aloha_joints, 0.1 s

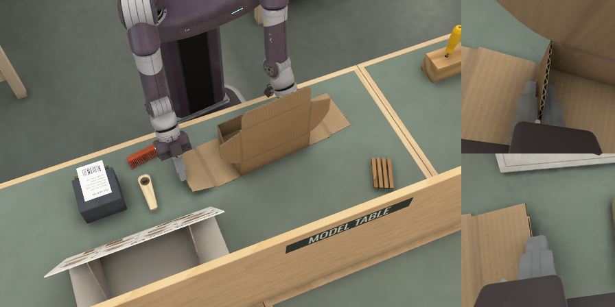R joints 17 19 81 67 -17 -24 1, 479 -290 33, 60 -6 -80, -2 -100 6, 0. L joints -19 24 81 56 -140 22 161, 508 92 25, 62 5 -79, 8 -100 0, 7. Torso joints 732. Base. Camera 1253 -465 1380, -49 21 -85, 46 89 -4
[-0.329, 0.421, 1.410, 0.984, -2.435, 0.384, 2.802, 0.07, 0.295, 0.325, 1.408, 1.173, -0.291, -0.418, 0.014, 0.00, 0.732, 0.000, 0.000, 0.000]

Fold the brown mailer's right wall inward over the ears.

[-0.336, 0.447, 1.417, 0.963, -2.441, 0.403, 2.809, 0.00, 0.287, 0.318, 1.405, 1.183, -0.299, -0.414, 0.028, 0.00, 0.732, 0.000, 0.000, 0.000]
